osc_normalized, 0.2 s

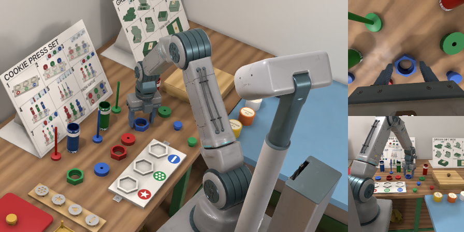R 525 -213 24, 0 0 -100, -49 -87 0, 66. Base. Camera -344 1019 1367, 39 -65 -65, -78 -61 13

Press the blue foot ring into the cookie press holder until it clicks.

[0.000, -0.001, -0.004, 0.000, 0.000, 0.000, 0.35, 0.000, 0.000, 0.000]
